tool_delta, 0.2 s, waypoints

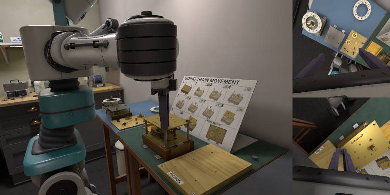R 51 222 564, 0 100 0, 34 0 94, 14. L -185 39 1054, 0 100 0, 92 0 -40, 128. Base. Camera 357, -1 21 98, 100 7 0

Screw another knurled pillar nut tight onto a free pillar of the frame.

R500500500500500554486 L500500500
